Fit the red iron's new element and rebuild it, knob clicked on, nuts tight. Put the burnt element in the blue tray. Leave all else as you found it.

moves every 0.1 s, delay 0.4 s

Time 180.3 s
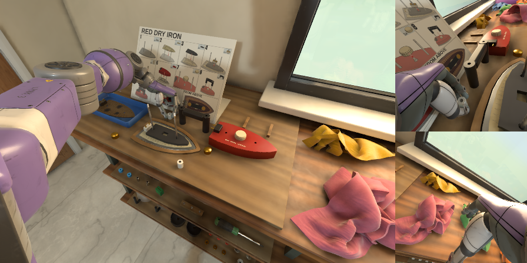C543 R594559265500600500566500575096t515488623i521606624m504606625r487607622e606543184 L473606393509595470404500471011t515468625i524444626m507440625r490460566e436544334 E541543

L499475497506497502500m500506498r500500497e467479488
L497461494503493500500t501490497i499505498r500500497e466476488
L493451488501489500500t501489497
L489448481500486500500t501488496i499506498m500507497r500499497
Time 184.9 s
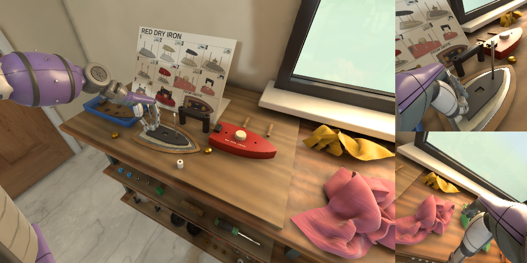C543 R594559265500600500566500575096t515488623i521606624m504606625r487607622e606543184 L460601371520595477425500434010t515467625i524443625m506439625r490457555e396530308 E541543

Lt500507500i500490500m500492500r500501505
Lm500495500r500503506
Lm500498500r500502507
Lt501501500r500501505
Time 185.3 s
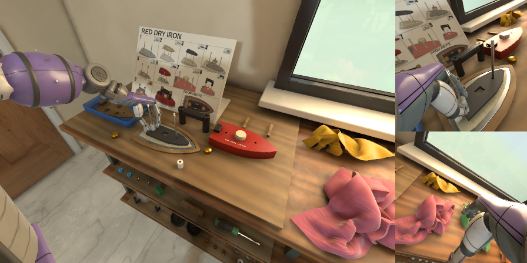C543 R594559265500600500566500575096t515488623i521606624m504606625r487607622e606543184 L460601371520595477425500434014t514469625i524441625m506437626r490457555e396530308 E541543

Lr500500504
hold
hold
L500481499500502500500
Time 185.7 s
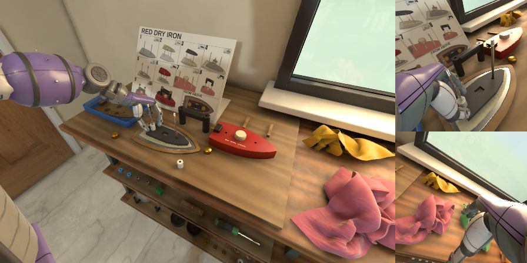C543 R594559265500600500566500575096t515488623i521606624m504606625r487607622e606543184 L460601371520595477425500434029t514475625i524431625m506430626r490460562e396530308 E541543

L501461499500504500500e494500494
L503446497500507500500
L506445493499508500500
L511446486499509500500
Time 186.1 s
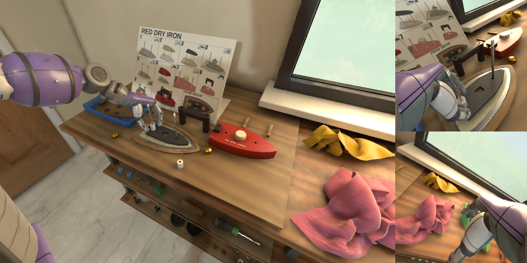C543 R594559265500600500566500575096t515488623i521606624m504606625r487607622e606543184 L460600371520595477425500434029t515475625i524431625m506431626r490460566e396530308 E541543

L517452478500510500500
L525468468500510500500
L531485459499510500500
L533507456499510500500e497502497
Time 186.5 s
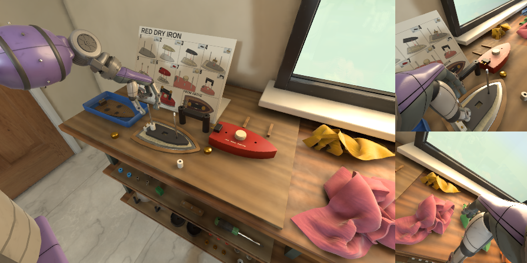C543 R594559265500600500566500575096t515488623i521606624m504606625r487607622e606543184 L462578369518595475419500441029t515476625i524431625m506431626r490460566e394529306 E541543

L532521458499510499500e499504500
L530532461499510499500
L526538466500509499500
L521545471500509500500
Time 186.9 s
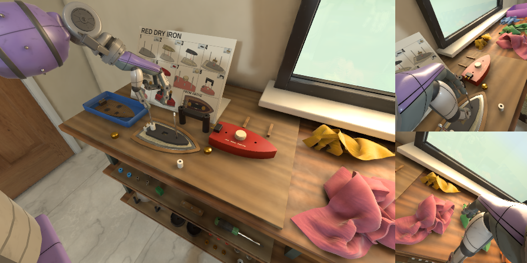C543 R594559265500600500566500575096t515488623i521606624m504606625r487607622e606543184 L472567355514595473412499453029t515476625i524431625m506431626r490460566e393528305 E541543

L517547477500508500500
L510541487500505500500
L504533495
L500519500
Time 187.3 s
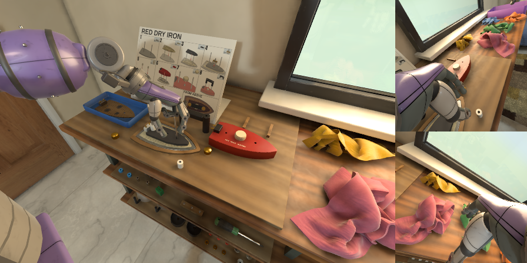C543 R594560265500600500566500575096t515488623i521606624m504606625r487607622e606543184 L484582339510595471406500466029t515476625i524431625m506431626r490460566e394529305 E541543

hold
hold
hold
L499509500
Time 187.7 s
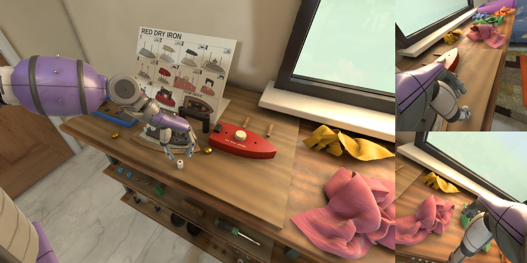C543 R594560265500600500566500575096t515488623i521606624m504606625r487607622e606543184 L487597334508595470404499472029t515476625i524431625m506431626r490460566e397530310 E541543

L498519501t500496500i500502500m500503500
L498521500t500494500i500505500m500505500
L499516500t500494500m500506500
Lt500495500i500505500m500506500
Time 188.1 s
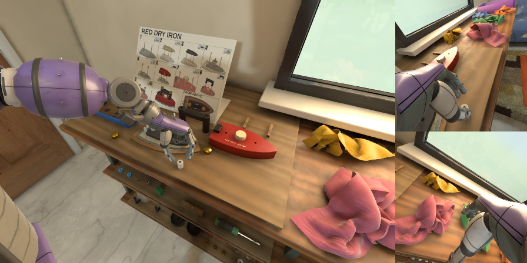C543 R594560265500600500566500575096t515488623i521606624m504606625r487607622e606543184 L487598335508595471404500471029t515476625i524431625m506431626r490460566e397530310 E541543

L500503500t500495500i500505500m500506500
Lt500495500i500505500m500506500
Lt500499500i500505500m500501500
Li500505500m500500499
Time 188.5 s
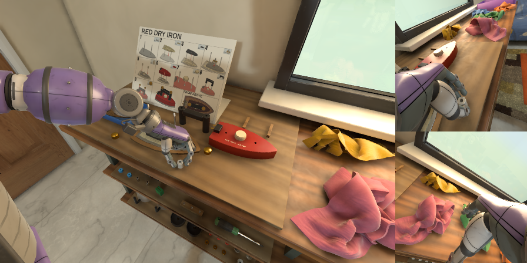C543 R594560265500600500566500575096t515488623i521606624m504606625r487607622e606543184 L486606334508595471404499471019t515470625i524436625m506436626r490460566e399531312 E541543

Li500505500
Li499506500
Lt500495498i499501499m500502499
Lt500490498i499502499m500504499r500500499
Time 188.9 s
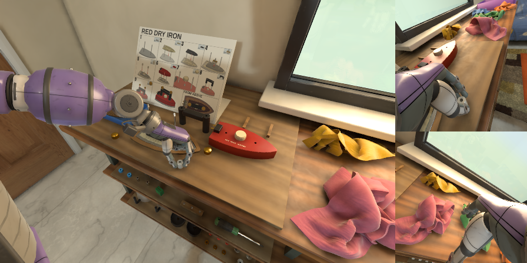C543 R594560265500600500566500575096t515488623i521606624m504606625r487607622e606543184 L486606335508595471404500471013t516468625i524441625m506439626r490460566e399531312 E541543

L500499500t501486496i499503498m500506498r500500497
L500496500504500501500t501488497i499505498
L501490499508500502500t500492497i499505498r500500497
L500475501507497502500r500500497
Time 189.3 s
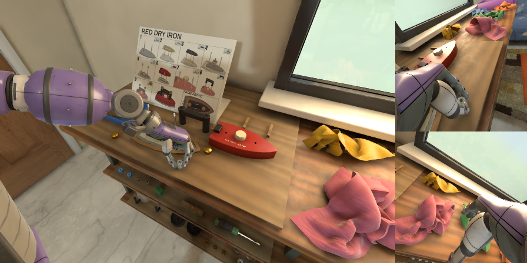C543 R594560265500600500566500575096t515488623i521606624m504606625r487607622e606543184 L486606335508595471404500471011t515468625i524444626m506439625r490460566e399531312 E541543

L499461504503494501500i499504499
L497451512501489500500t500490498r500500497e490497487
L497450520500486500500t501489497r500499497e492500490
L496450528500484500500t501488496i499505498m499506497
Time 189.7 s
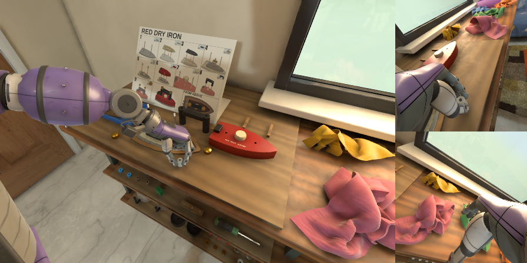C543 R594560265500600500566500575096t515488623i521606624m504606625r487607622e606543184 L486603334507597477404500471009t515466624i524444625m506439626r490460562e398531311 E541543

L494454532499484501500t501487496m499507497r500499498
L493459537499484501500t500490497i499504498m500506497r500499498
L493467539500485500500t500489497i499505498m500507497
L495485532501488500500t500490497i499504498m500506497r500499499
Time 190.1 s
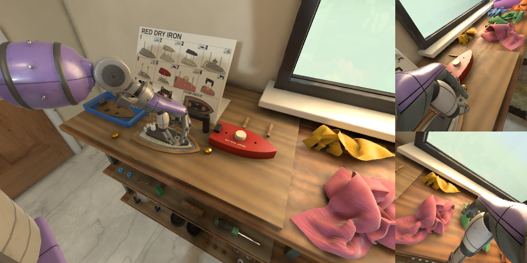C543 R594559265500600500566500575096t515488623i521606624m504606625r487607622e606543184 L485584341510598480410500456009t515466624i524444625m506439625r490459558e394529306 E541543

L497502519500493500500t500491497i499503499m500505498
L499508509500497500500t500490497i499504499m500506498
L499504503t500491497i499503499m500505498
Lt500492498
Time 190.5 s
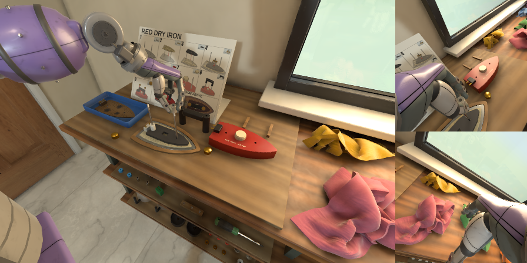C543 R594560265500600500566500575096t515488623i521606624m504606625r487607622e606543184 L483568356514597482422500437009t515466624i524444625m506439625r490458556e395529308 E541543

hold
L500501500501500500500
L500505499
L500508498502500499500
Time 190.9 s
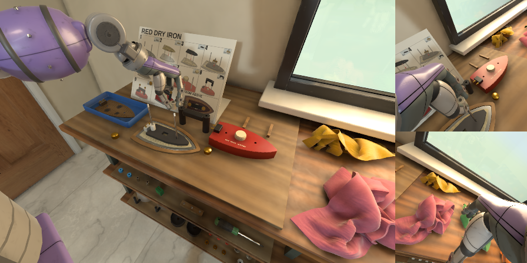C543 R594560265500600500566500575096t515488623i521606624m504606625r487607622e606543184 L482570359514597483425499434009t515466624i524444625m506439625r490457556e396529309 E541543

L500508499
L500505500
L501504500
L501505500
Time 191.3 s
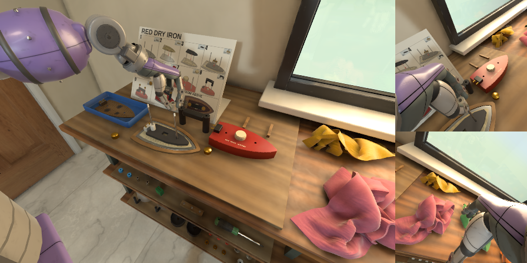C543 R594560265500600500566500575096t515488623i521606624m504606625r487607622e606543184 L482571359514598484425500434010t515466624i523444625m506439625r490457556e396529309 E541543

L500506500
L500506500
hold
hold
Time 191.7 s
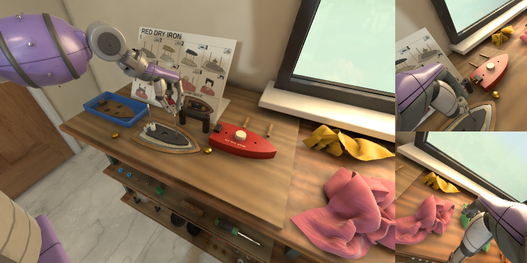C543 R594560265500600500566500575096t515488623i521606624m504606625r487607622e606543184 L483574359515598485425502434010t515466624i523444625m506439625r490457556e396529308 E541543

hold
L500505500
L500509500
hold
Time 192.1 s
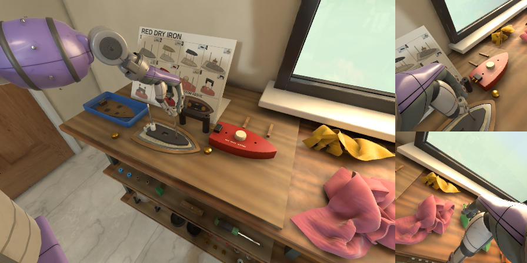C543 R594560265500600500566500575096t515488623i521606624m504606625r487607622e606543184 L483575359515598485425501434010t515466624i523444625m506439625r490457556e396529308 E541543

L500502500
hold
hold
L499513501496500497500i500502500
L499526502493500495500
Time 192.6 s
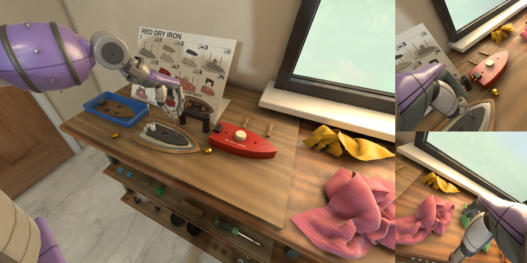C543 R594560265500600500566500575096t515488623i521606624m504606625r487607622e606543184 L483578359515598485425501434010t515466624i523444625m506439625r490457556e396529308 E541543

L499534502494500496500
L500535501496500498500
L500534500
L500532500
L499524500
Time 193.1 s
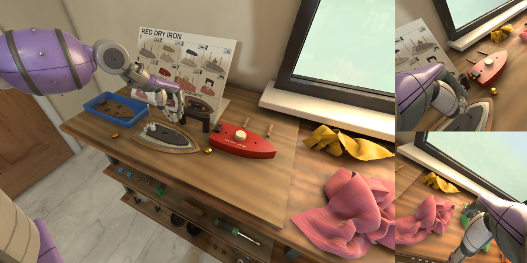C543 R594559265500600500566500575096t515488623i521606624m504606625r487607622e606543184 L483583359518596480425501434010t515466624i524444626m506439625r490457556e396529309 E541543

L500515500t500494498m500504498
L500507499t500498500i500501500m500502500
Lt500501500i500499500m500499500
Lt500501500i500498500m500499500
